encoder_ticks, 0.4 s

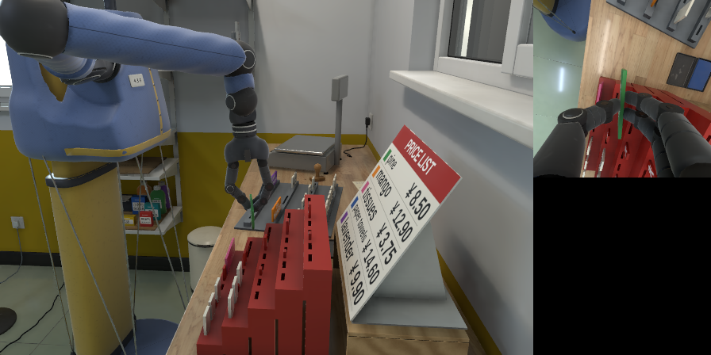R joints 110 62 -115 121 -76 2 128, 647 -386 180, 7 3 -100, 94 33 7, 0, tips 0 -12 176, 15 10 177, -15 10 178. Torso joints 836. Base. Camera 951 -1421 586, -23 92 -30, 97 24 -1
3300,2755,741,3420,1185,2068,3503,0,0,-12,176,15,10,177,-15,10,178,836,0,0,2048

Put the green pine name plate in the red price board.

3290,2787,717,3386,1196,2045,3541,0,0,12,163,15,-9,169,-15,-9,169,836,0,0,2048
